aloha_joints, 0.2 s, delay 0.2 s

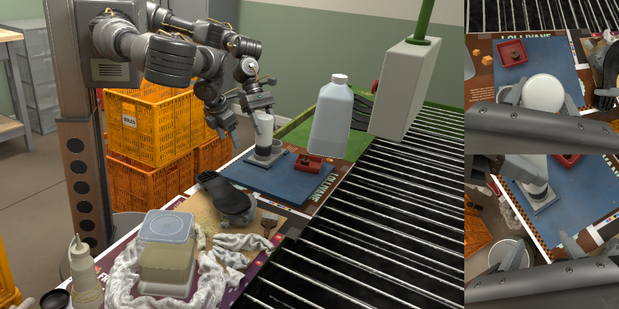R joints 98 66 -110 138 -60 -23 126, 421 -316 924, 35 20 -91, 50 -87 0, 70. L joints 79 -18 -84 63 -55 -24 99, 549 -264 940, 32 -52 -79, -85 -52 -1, 57. Torso joints 736. Base. Camera 292 -1412 1438, 11 88 -46, 99 -10 5
[1.384, -0.308, -1.469, 1.096, -0.967, -0.416, 1.727, 0.52, 1.710, 1.144, -1.924, 2.416, -1.043, -0.394, 2.207, 0.63, 0.736, 0.000, 0.000, 0.000]

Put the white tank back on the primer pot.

[1.397, -0.346, -1.470, 1.020, -0.997, -0.382, 1.714, 0.47, 1.710, 1.144, -1.924, 2.416, -1.043, -0.395, 2.206, 0.63, 0.736, 0.000, 0.000, 0.000]
